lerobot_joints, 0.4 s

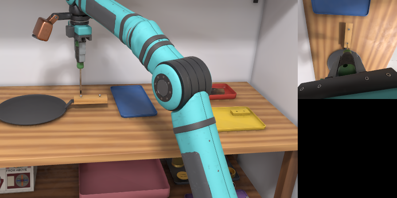R joints -40 26 54 1 99 -83, 705 546 208, 0 1 -100, -84 -55 -1, 32. Camera -545 247 636, 91 3 -42, 6 -100 6
{"j1.pos": -40.1, "j2.pos": 26.4, "j3.pos": 54.2, "j4.pos": 0.5, "j5.pos": 98.8, "j6.pos": -83.1, "grip.pos": 29}

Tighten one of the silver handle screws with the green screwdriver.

{"j1.pos": -40.2, "j2.pos": 26.7, "j3.pos": 54.1, "j4.pos": 0.3, "j5.pos": 99.3, "j6.pos": -119.9, "grip.pos": 20}
